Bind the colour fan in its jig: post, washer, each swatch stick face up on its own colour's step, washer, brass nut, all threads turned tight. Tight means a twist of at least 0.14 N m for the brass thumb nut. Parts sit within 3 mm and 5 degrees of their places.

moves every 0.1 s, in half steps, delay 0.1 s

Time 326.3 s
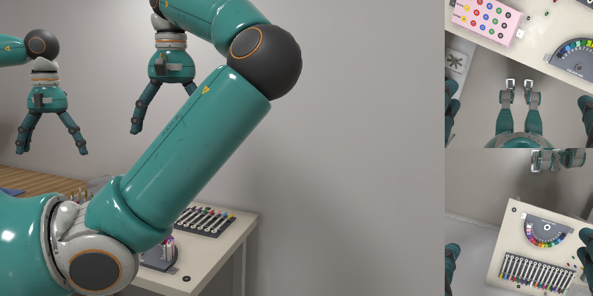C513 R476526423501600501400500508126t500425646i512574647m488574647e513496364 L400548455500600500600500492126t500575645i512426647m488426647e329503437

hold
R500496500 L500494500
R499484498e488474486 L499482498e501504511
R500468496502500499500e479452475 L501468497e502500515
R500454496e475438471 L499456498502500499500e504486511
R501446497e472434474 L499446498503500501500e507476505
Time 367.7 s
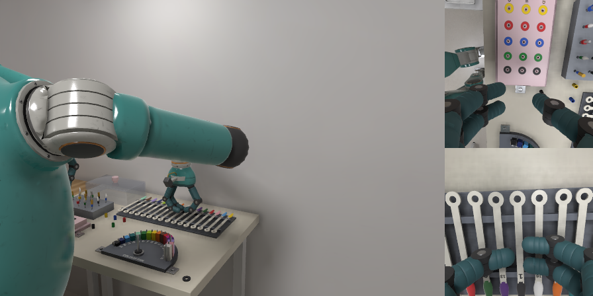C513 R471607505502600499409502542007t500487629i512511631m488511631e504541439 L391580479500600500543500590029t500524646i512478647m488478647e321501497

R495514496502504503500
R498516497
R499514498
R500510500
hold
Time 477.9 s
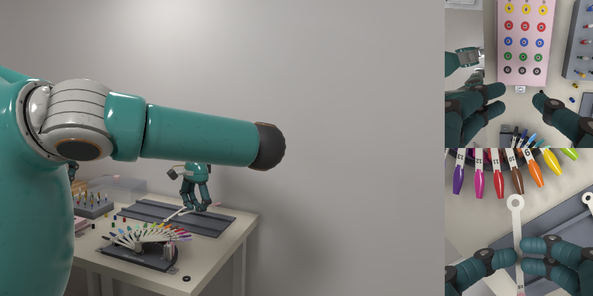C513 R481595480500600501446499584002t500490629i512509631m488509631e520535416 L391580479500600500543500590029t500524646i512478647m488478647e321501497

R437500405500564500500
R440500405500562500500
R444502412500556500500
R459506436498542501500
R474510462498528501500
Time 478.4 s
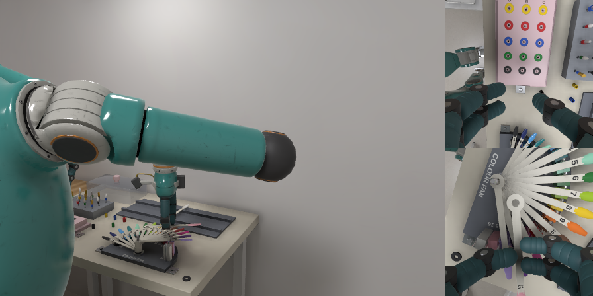C513 R465596455500600501500499600002t500490629i512509631m488509631e523538407 L391580479500600500543500590029t500524646i512478647m488478647e321501497

R488508482
hold
hold
hold
R500504500
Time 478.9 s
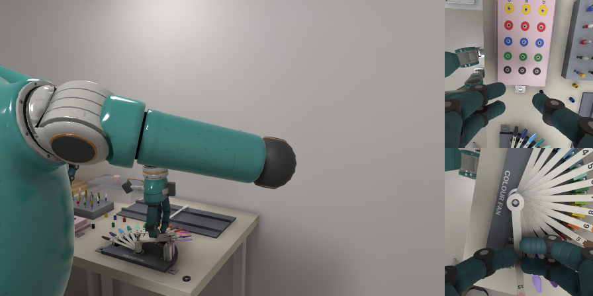C513 R462597450500600500512500599002t500490629i512509631m488509631e522540405 L391580479500600500543500590029t500524646i512478647m488478647e321501497

R501510502
R500514500
R500514500
R500516500
R500516500
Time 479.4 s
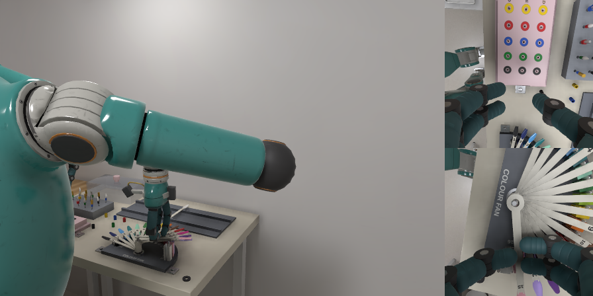C513 R462600450500600500512500599002t500490629i512509631m488509631e522541405 L391580479500600500543500590029t500524646i512478647m488478647e321501497

R499510498
R500504500
Rt500504499i500496498m500496498
hold
Rt500503499i500497498m500497498
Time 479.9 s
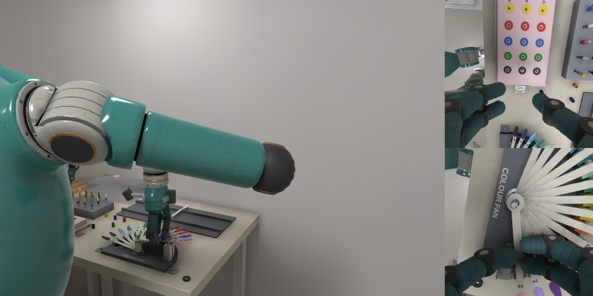C513 R462602450500600500512500599002t500490630i512509631m488509631e522543405 L391580479500600500543500590029t500524646i512478647m488478647e321501497

Rt500501499i500499500m500499500
Rt500499499i500501500m500501500
Rt500498499i500503500m500503500
Rt500496499i500505500m500505500
hold
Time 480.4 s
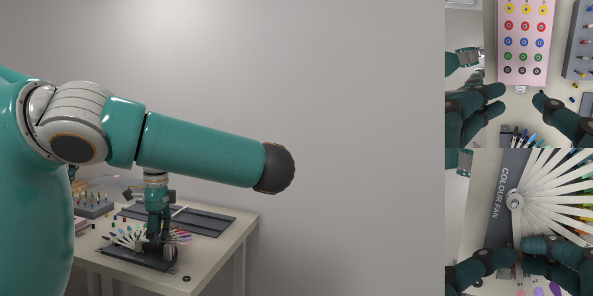C513 R462602450500600500512500599004t500489630i512509631m488509631e522543405 L391580479500600500543500590029t500524646i512478647m488478647e321501497

Rt500498500
hold
R500496500500498500500t500501500i500499500m500499500
R500480507500488500500t500504499i500498499m500498499
R501466523500474500500t500501500i500499500m500499500
R502476557500456500500t500502499i500498499m500498499
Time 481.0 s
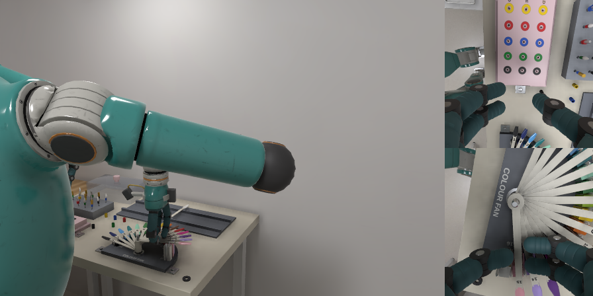C513 R462600450500600500508500600009t500487629i512513631m488513631e522542405 L391580479500600500543500590029t500524646i512478647m488478647e321501497

R503492590498444501500t500500501i500499500m500499500
R505502606498438501500
R505502610499436503500
R505504610501434502500
R505502610501434502500
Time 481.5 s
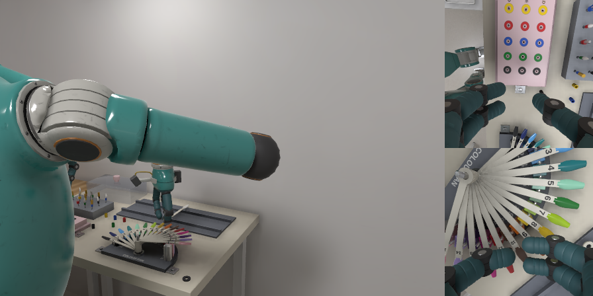C513 R463597473500600499459501591006t500488630i512511630m488511630e516541420 L391580479500600500543500590029t500524646i512478647m488478647e321501497

R506502608500434500500
R505504606501436502500
R504516594501442502500
R505530574503452501500
R503540544502472499500
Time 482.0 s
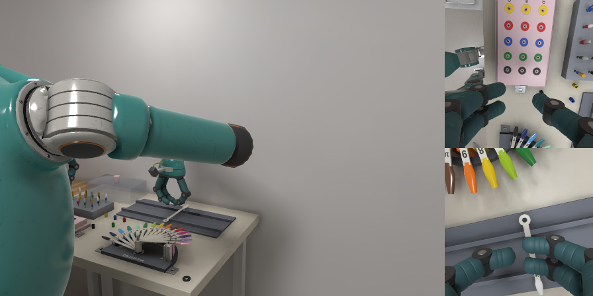C513 R464599501499600499416500554006t500488630i512511630m488511630e504540438 L391580479500600500543500590029t500524646i512478647m488478647e321501497

R502544520502490499500
R502530506
hold
hold
hold
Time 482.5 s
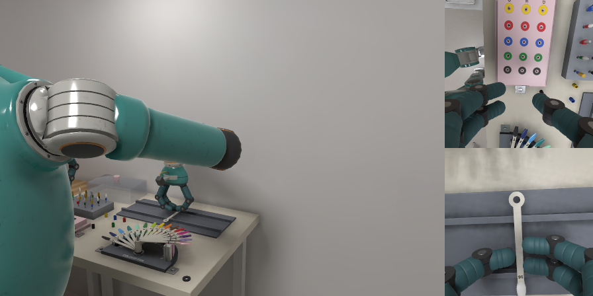C513 R465607508500600500409500542006t500488630i512511630m488511630e500543442 L391580479500600500543500590029t500524646i512478647m488478647e321501497

R499506498
R496512498500502500500e500500500
R496516498e498500501
R500512500
R500508500
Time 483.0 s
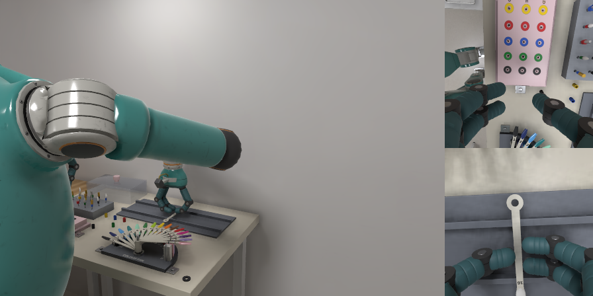C513 R464609507500600500410500543006t500488630i512511630m488511630e500543442 L391580479500600500543500590029t500524646i512478647m488478647e321501497

hold
hold
hold
Rt500505499i500495500m500495500
hold
Rt500505500i500495500m500495500
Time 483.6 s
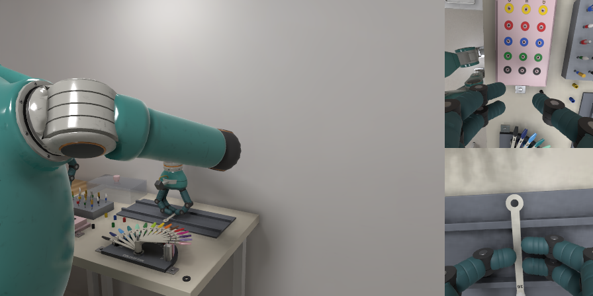C513 R464610507500600500410500543002t500490630i512509631m488509631e500543442 L391580479500600500543500590029t500524646i512478647m488478647e321501497

Rt500501499i500499499m500499499
Rt500503497i500498498m500498498
Rt500504496i500497497m500497497
R500492500500504500500
R500474500500508500500i500496498m500496498
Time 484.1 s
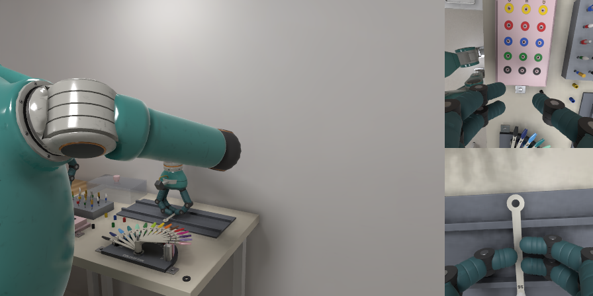C513 R464610507500600500410500544002t500490630i512509631m488509631e500543442 L391580479500600500543500590029t500524646i512478647m488478647e321501497

R501454497500520500500
R501438487500538500500
R498442465500552500500
R497460439501558497500
R497482415499560498500
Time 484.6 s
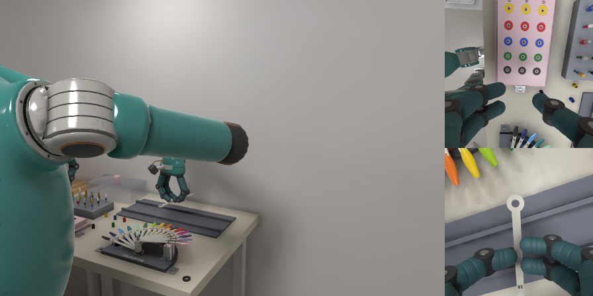C513 R464598504499600500424499565002t500490630i512509631m488509631e503539440 L391580479500600500543500590029t500524646i512478647m488478647e321501497

R495494401500560500500
R495500397500560500500
R494500395499560498500
R494500395499562498500
R494500395500562500500
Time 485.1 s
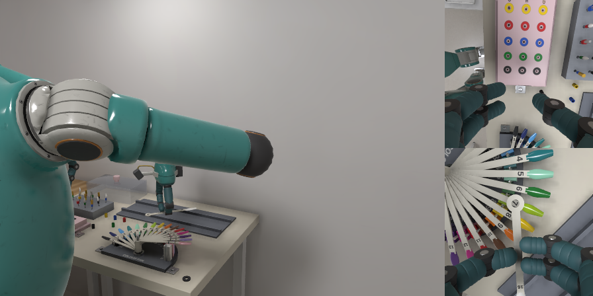C513 R462595475500600501476500597002t500490630i512509631m488509631e515541424 L391580479500600500543500590029t500524646i512478647m488478647e321501497

R495500397500560500500
R496500399497558499500
R496504416497550499500
R496510442500534500500e511494463
R498510470500518500500
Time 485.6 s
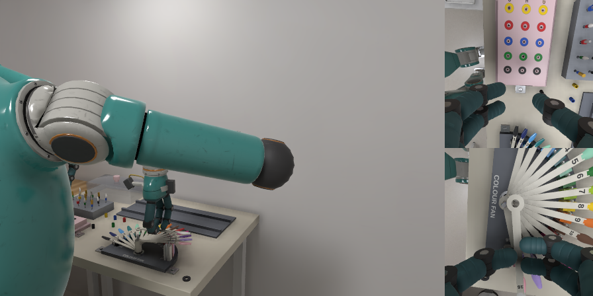C513 R461596451500600500523500597002t500490630i512509631m488509631e522541407 L391580479500600500543500590029t500524646i512478647m488478647e321501497

R499504488498508501500
hold
hold
R501504502500498500500
R501510502500496500500
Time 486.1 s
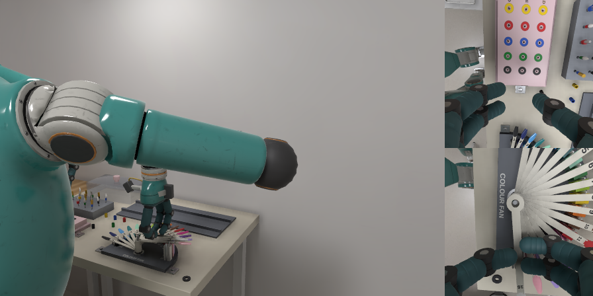C513 R461597447500600500531500595002t500490630i512509631m488509631e523540404 L391580479500600500543500590029t500524646i512478647m488478647e321501497

R500512500
R500512500
R500514500
R500514500
R498510501
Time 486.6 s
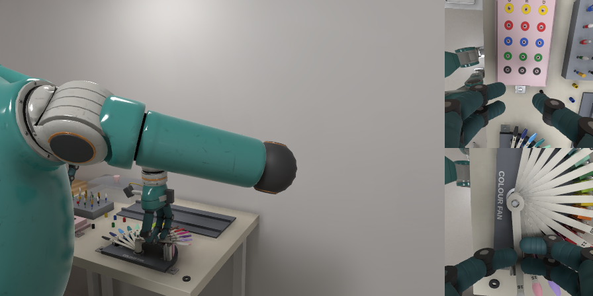C513 R461601447500600500530500595002t500490630i512509631m488509631e522542403 L391580479500600500543500590029t500524646i512478647m488478647e321501497

hold
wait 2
Rt500502499i500498499m500498499
Rt500501500i500499500m500499500
Rt500498500i500502500m500502500
Rt500497500i500503500m500503500
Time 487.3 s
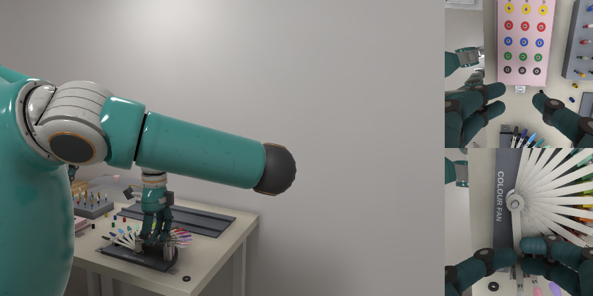C513 R461602447500600500530500595002t500489630i512509631m488509631e522543403 L391580479500600500543500590029t500524646i512478647m488478647e321501497

Rt500496500i500504500m500505500
hold
Ri500502500m500502500
hold
R500492500
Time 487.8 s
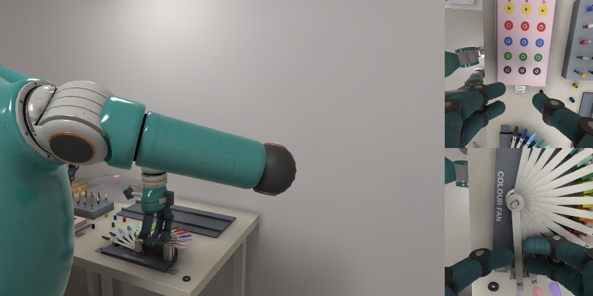C513 R461602447500600500530500595010t500486630i512513631m488513631e522543403 L391580479500600500543500590029t500524646i512478647m488478647e321501497

R500480500
R500472500
R500470500
R503478501
R502490499
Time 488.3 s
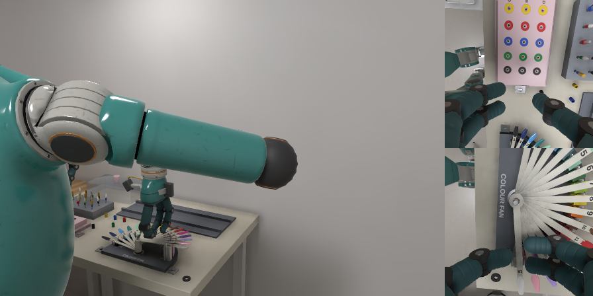C513 R461596447500600500530500595011t500485630i512513631m488513631e523540404 L391580479500600500543500590029t500524646i512478647m488478647e321501497

R500498500
hold
hold
B496500500
B486500500
B477500500
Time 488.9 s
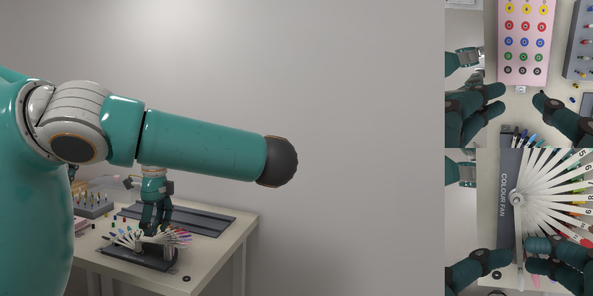C513 R461595447500600500530500595011t500485630i512513631m488513631e523539404 L391580479500600500543500590029t500524646i512478647m488478647e321501496

B476500500
B486500500
hold
hold
hold
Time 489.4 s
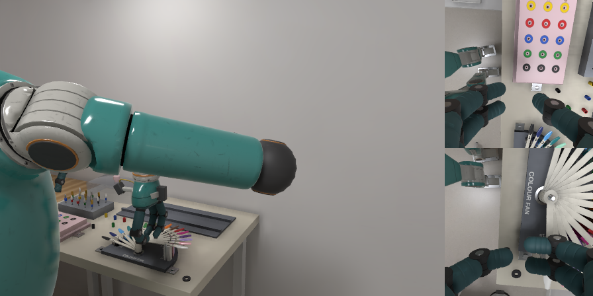C513 R459595438500600500530500595011t500485630i512513631m488513631e520539395 L388579470500600501543500590029t500524646i512478647m488478647e318501488

hold
hold
hold
hold
hold
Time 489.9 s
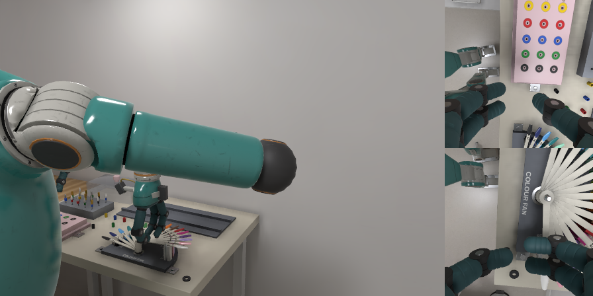C513 R459595439500600500530500595011t500485630i512513631m488513631e521539396 L388580471500600500543500590029t500524646i512478647m488478647e318501488

hold
R513496494500512500500t500497500i500503500m500503500
R529496485500526500500t500492500i500508500m500508500
R551504475500544500500
R567514466501560497500
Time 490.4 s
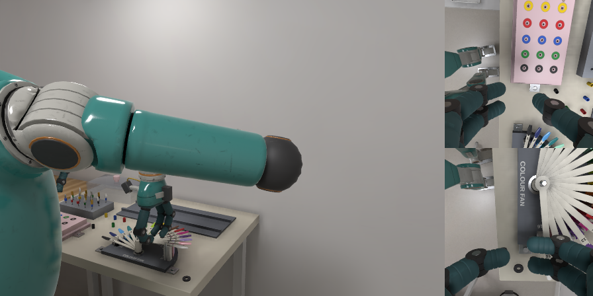C513 R462595438499600500538500592016t500482630i512516631m488516631e522537392 L388580471500600500543500590029t500524646i512478647m488478647e318501488

R573522465501568497500
R565526467502566499500
R549534476500546500500
R530540484500524500500
R514540493
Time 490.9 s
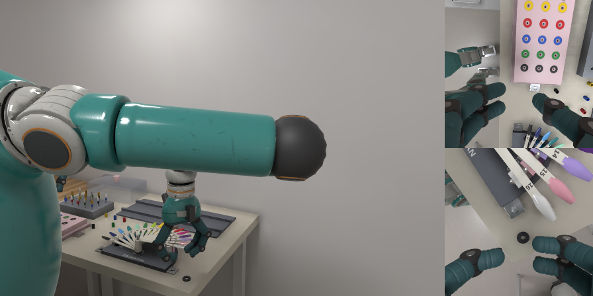C513 R479602429499600500581500558027t500477630i512521631m488521631e525526373 L388580471500600500543500590029t500524646i512478647m488478647e318501488

R508534497
R502522499
hold
hold
hold
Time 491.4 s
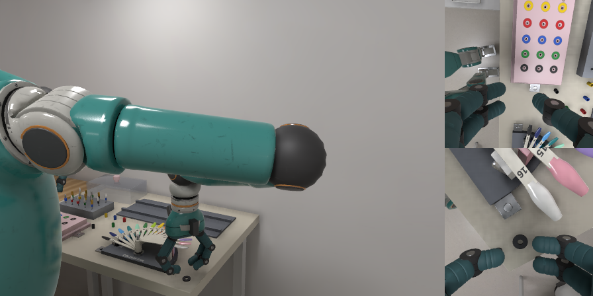C513 R481608429500600500582500557027t500477630i512521631m488521631e525529372 L388580471500600500543500590029t500524646i512478647m488478647e318501488

R503512501
R503524501
R503526501
R500522500
R500516500
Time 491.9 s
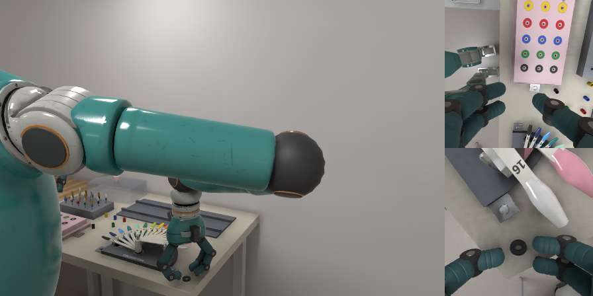C513 R481612429500600500582500557027t500477630i512521631m488521631e525531372 L388580471500600500543500590029t500524646i512478647m488478647e318501488

R500512500
R500506500
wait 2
Rt500506500i500495500m500495500
hold
Rm500495500
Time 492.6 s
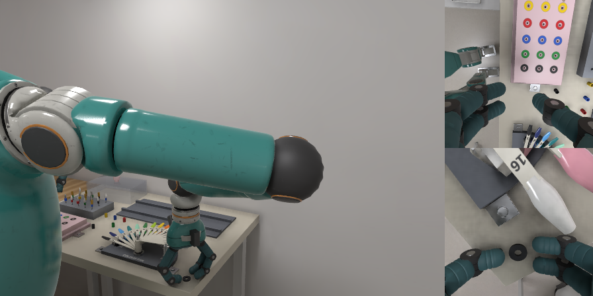C513 R481614429500600501582500557024t500479630i512520630m488520631e524533372 L388580471500600500543500590029t500524646i512478647m488478647e318501488

Rt500503500i500496500m500495500
Rt500502500i500496500m500495500
Rt500502500i500496500m500495500
Rt500503500i500496500m500495500
Rt500504500i500496500m500495500
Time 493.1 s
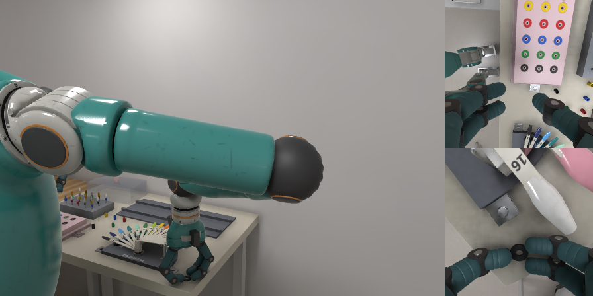C513 R481614429500600501582500557011t500484629i512513630m488512630e524533372 L388580471500600500543500590029t500524646i512478647m488478647e318501488

Rt500499500i500496501m500501500
Ri500495501
Ri500495500
Ri500495500
Rt500503499i500500499m500498499
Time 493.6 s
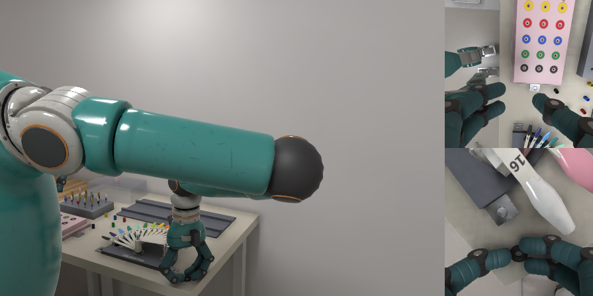C513 R482614429500600501582500557009t500484629i512508630m488513630e524533372 L388580471500600500543500590029t500524646i512478647m488478647e318501488

Rt500505499i500499499m500497499
R499490498500496500500
R500468500500486500500m500496499
R493442507500468500500m500495498
R480424516498446501500t500503498i500499500m500494498
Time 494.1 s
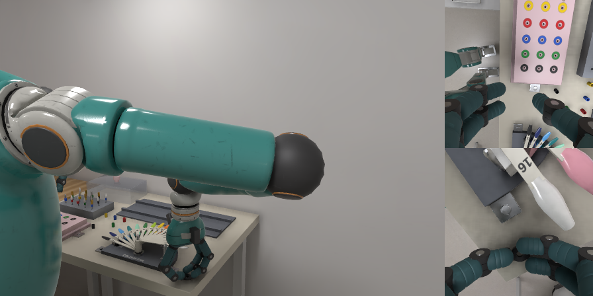C513 R481613429500600501581500559007t500486630i512506630m488513631e525531372 L388580471500600500543500590029t500524646i512478647m488478647e318501489

R454430536498430501500
R424454559498422501500
R407474573498422501500
R402482577500424500500
R414490566500436500500
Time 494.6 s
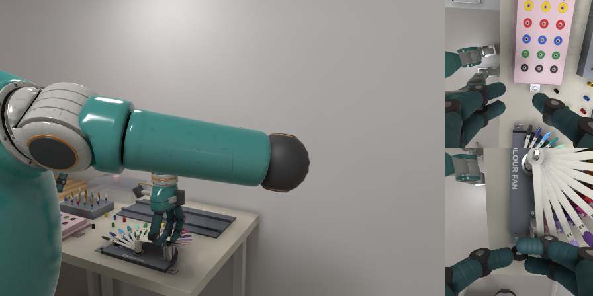C513 R466597440500600500529500596006t500486630i512506630m488513632e522537391 L388580471500600500543500590029t500524646i512478647m488478647e319501489

R438500545500454500500
R467506525501474502500
R488504511501490502500
hold
hold
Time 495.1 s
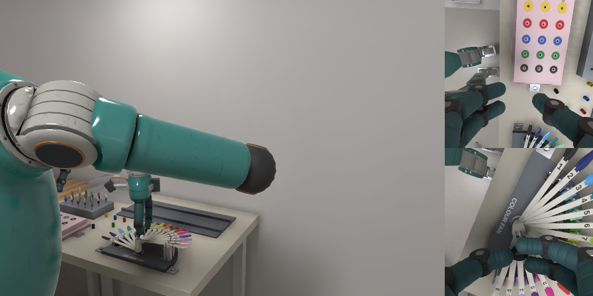C513 R452596451500600500492500600006t500486630i512506630m488513632e514544409 L388580471500600500543500590029t500524646i512478647m488478647e319501489

hold
R489504498500500490500t500505497m500493496e488500525
R478508496499500481500i500499500e476496550
R479508498499500484500m500492495e476494546
R490508500500500490500m500493496e486492526
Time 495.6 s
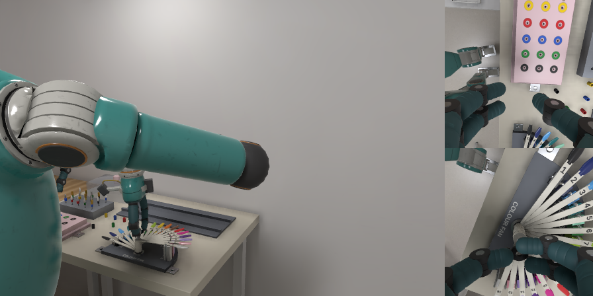C513 R450597451507600500492500600006t500486630i512506630m488513632e512544415 L388580471500600500543500590029t500524646i512478647m488478647e318501488

R497510499
R499510498
R500510500
R500510500
R500510500
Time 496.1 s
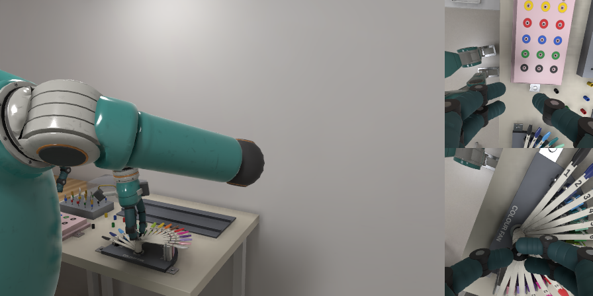C513 R449599450511599500493501600006t500486630i512505630m488513632e510544418 L388580471500600500543500590029t500524646i512478647m488478647e319501488

R500510500
hold
hold
hold
Rt500502499i500500501m500496498 L492506530
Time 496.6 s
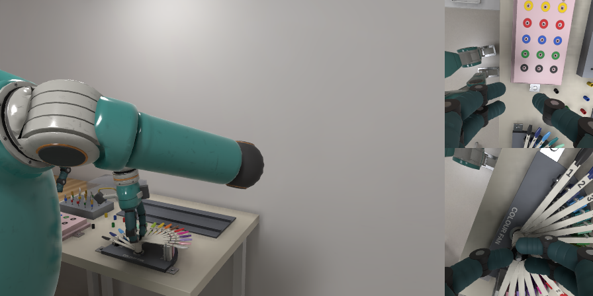C513 R449601451511599500493501600006t500486630i512505630m488513632e509545417 L388580471500600500543500590029t500524646i512478647m488478647e318501488

Rt500500501i500499500m500499500 L483512563
Rt500498500i500502500m500502500 L471516595
R500500500t500497500i500504500m500503500 L464520614
Rt500496499i500506500m500505500 L462520625
R502498499i500508500m500503499 L462522625
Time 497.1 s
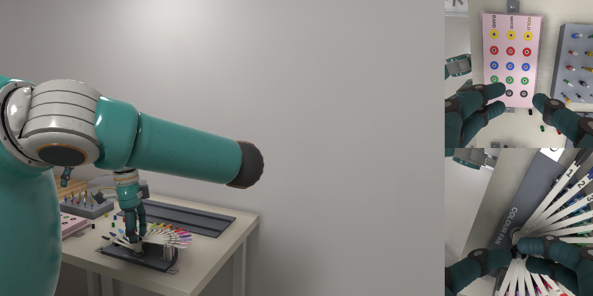C513 R449601450511599500493501600010t500484630i512508630m488515632e509545417 L382584493500600500543500590029t500524646i512478647m488478647e311504487

R515486497498492501500t500492499i500514500m500509499 L462522625
R533472495498482501500t500494500m500507499 L462522625
R569466487498462504500i500509501 L464520624e519520506
R603470478496444508500 L467522618502500499500e530524508
R623470474496434508500 L476532592e533530509
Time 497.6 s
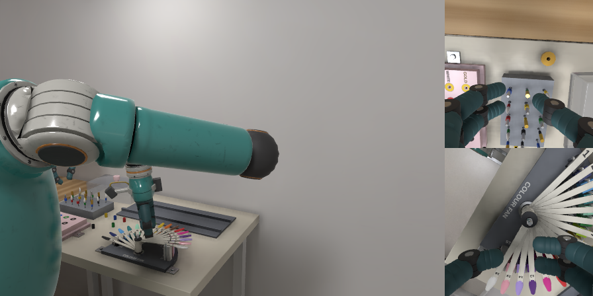C513 R459595448509600501472501596029t500476629i512522630m488523630e516538411 L372589527500600500543501590029t500524646i512478647m488478647e311511488

R627470473495430506500 L484544562
R624470473495430506500 L491548533
R621468475496432508500 L496544515
R622468477496432508500 L501528504
R620472476495432506500
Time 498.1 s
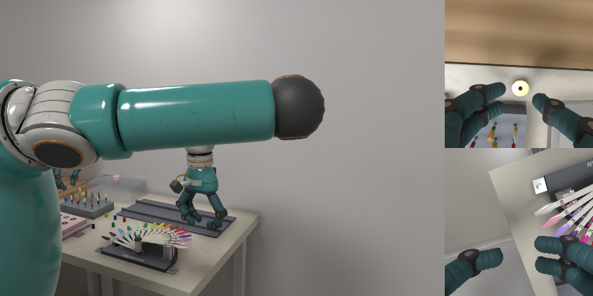C513 R493587442503600502421501561030t500476630i512523631m488523630e525512379 L368601539500600500543500590029t500524646i512478647m488478647e317519489

R598476481496444505500
R570484486498460504500 L500500500
R537490494498476501500
hold
R500500500
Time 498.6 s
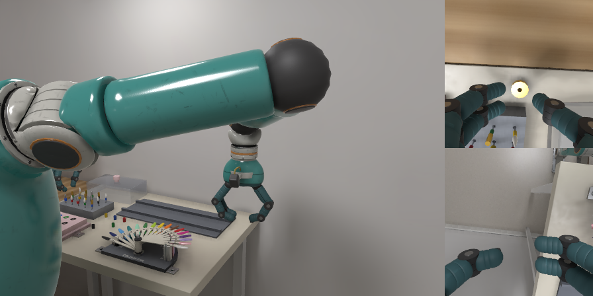C513 R512582438500600500404500527030t500476630i512523631m488523630e523500367 L369601539500600500543500590029t500524646i512478647m488478647e318520489

hold
hold
L503508501500490500500
L506520501500478500500
L508528502500472500500
L507528503500472500500
